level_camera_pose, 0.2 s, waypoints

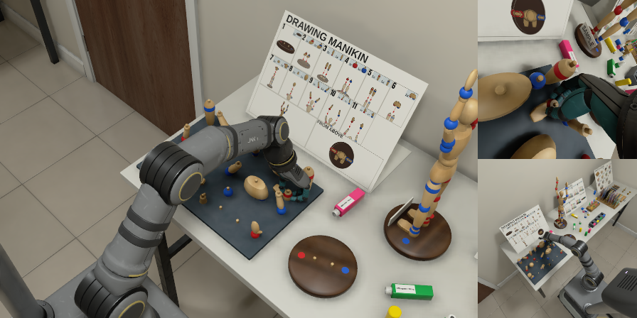R 113 1055 806, -26 96 11, 89 28 -35, 17, tips 13 25 105, 20 54 105, 5 55 105. Base. Camera 1885, -1 76 65, 100 1 0
R528764452474596511589528465017t500500500i500500500m500500500 B500500500

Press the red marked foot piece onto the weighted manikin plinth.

R529748447472596500596528501002t501509498i499497499m500496499 B501499500
